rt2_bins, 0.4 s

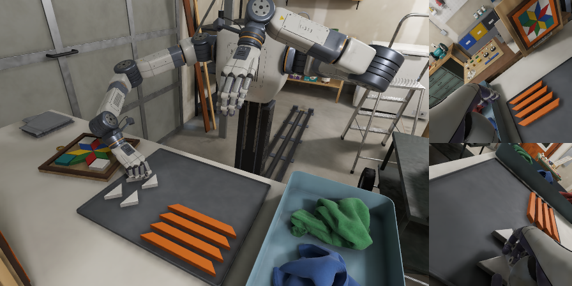R 564 -219 12, 0 0 -100, 1 100 0, 20, tips 17 23 107, 17 71 107, 6 44 74, -10 40 66, -21 39 59. L 525 113 359, 0 0 -100, -100 0 0, 96, tips 15 12 123, 21 -106 124, 4 -106 125, -13 -107 122, -28 -104 102. Base. Camera 1102 347 608, -77 -37 -52, -45 89 3

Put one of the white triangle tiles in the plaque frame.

0 128 128 136 128 128 126 242 128 130 128 128 126 128 128 128 125 128 128 125 129 129 125 128 128 128 128 128 128 0 128 128 128 128 128 128 128 128 128 128 128 128 128 128 128 128 128 128
